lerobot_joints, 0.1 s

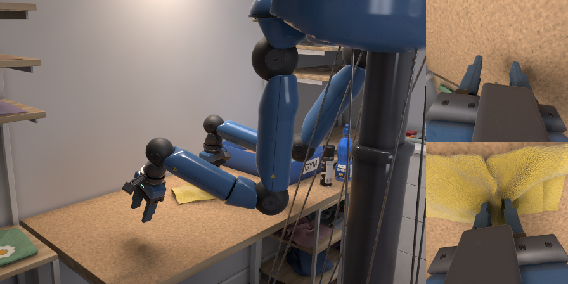R joints -27 21 85 -2 -104 27, 518 5 45, 5 -1 -100, 1 -100 1, 26. L joints 40 -7 124 16 -97 -126, 399 403 86, 42 0 -91, -91 1 -42, 49. Torso joints 636. Base. Camera -602 1085 615, 69 -67 -26, -69 -72 1
{"right_j1.pos": -27.5, "right_j2.pos": 21.2, "right_j3.pos": 85.1, "right_j4.pos": -1.7, "right_j5.pos": -103.7, "right_j6.pos": 26.6, "right_grip.pos": 27, "left_j1.pos": 39.9, "left_j2.pos": -6.9, "left_j3.pos": 124.2, "left_j4.pos": 15.9, "left_j5.pos": -97.5, "left_j6.pos": -125.7, "left_grip.pos": 52, "t1.pos": 636.0, "forward.pos": 0.0, "left.pos": 0.0, "turn_left.pos": 0.0}

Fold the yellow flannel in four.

{"right_j1.pos": -27.1, "right_j2.pos": 21.2, "right_j3.pos": 88.4, "right_j4.pos": -1.4, "right_j5.pos": -107.0, "right_j6.pos": 19.7, "right_grip.pos": 32, "left_j1.pos": 39.9, "left_j2.pos": -6.9, "left_j3.pos": 124.2, "left_j4.pos": 15.9, "left_j5.pos": -97.5, "left_j6.pos": -125.7, "left_grip.pos": 52, "t1.pos": 636.0, "forward.pos": 0.1, "left.pos": 0.0, "turn_left.pos": 0.0}
